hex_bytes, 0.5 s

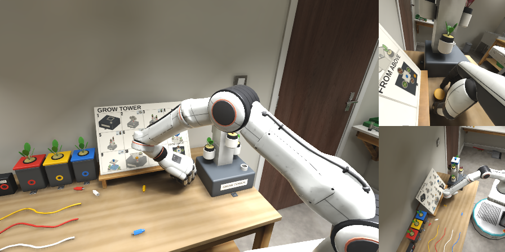R -12 594 771, 6 93 35, 99 0 -17, 30, tips 21 31 177, 22 102 178, 9 62 105, -14 57 94, -30 55 85. Base. Camera 616, 1 39 92, 100 -3 0

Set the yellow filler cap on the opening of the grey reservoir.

7FD7FD800800800800F9780C8907E880B7717EB8017FF7E98048047E38038087EE800800800
